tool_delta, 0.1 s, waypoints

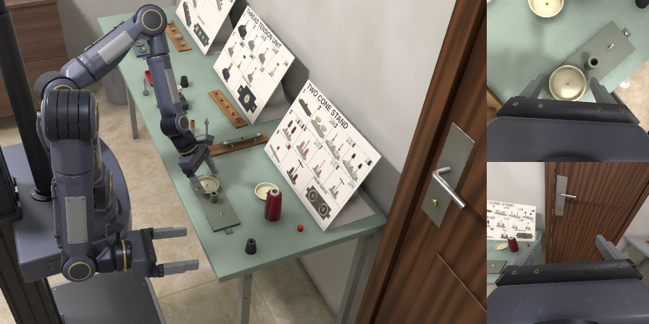R -88 941 753, 96 11 26, 28 -24 -93, 110. L -70 1256 1284, 46 87 -18, -38 0 -93, 90. Base. Camera 1302, 2 67 74, 100 -4 0

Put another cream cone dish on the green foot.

R500500500 L538490490500502500512 B500499500
